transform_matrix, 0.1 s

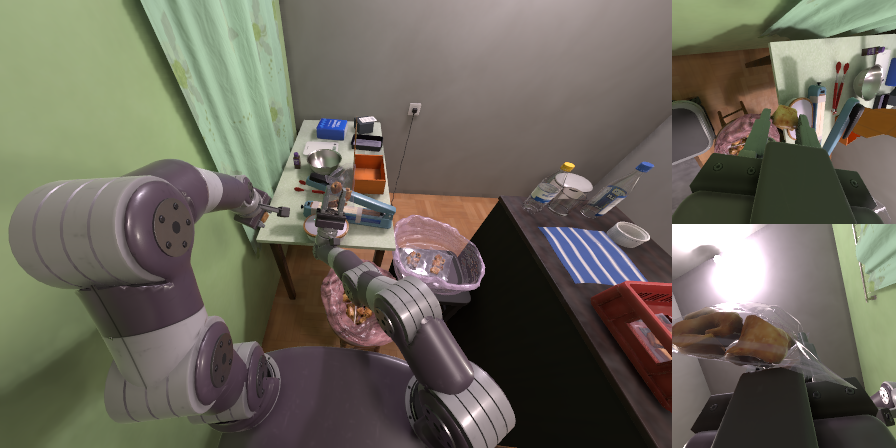R 561 56 1047, 37 -16 91, -10 97 22, 39. L 466 266 1012, 50 9 -86, 84 -31 45, 38. Base. Head 5 48. Camera 21 8 1500, 67 6 -74, 9 -100 0
right matrix: 0.923 -0.101 0.372 0.561 0.173 0.971 -0.164 0.056 -0.344 0.216 0.914 1.047; gripper: 0.039
left matrix: 0.225 0.836 0.500 0.466 0.946 -0.310 0.094 0.266 0.233 0.452 -0.861 1.012; gripper: 0.038
base: 0.000 0.000 0.000
head: 0.087 0.838

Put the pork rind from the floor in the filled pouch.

right matrix: 0.923 -0.101 0.372 0.561 0.173 0.971 -0.164 0.056 -0.345 0.216 0.914 1.048; gripper: 0.038
left matrix: 0.134 0.844 0.520 0.476 0.977 -0.200 0.072 0.251 0.165 0.498 -0.851 1.065; gripper: 0.036
